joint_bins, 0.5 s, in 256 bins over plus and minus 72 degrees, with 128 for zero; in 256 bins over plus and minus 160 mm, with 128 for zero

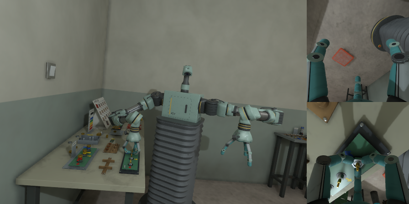R joints 50 41 -60 123 -165 136 68, 391 -190 19, -1 0 -100, -66 75 0, 21, tips 0 -19 132, 16 8 132, -15 9 132. L joints 74 90 -69 131 -125 114 -82, 301 423 150, 0 0 -100, 7 -100 0, 142, tips 0 82 147, 71 -41 147, -71 -41 147. Torso joints 342. Base. Camera 1314 357 488, -90 -43 -11, -44 89 11

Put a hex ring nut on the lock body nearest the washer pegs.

127 128 130 128 126 130 251 11 128 128 128 128 128 128 128 128 128 128 128 128 128 128 128 128 255 128 128 128 128 128 128 128 128 128 128 128 128 128
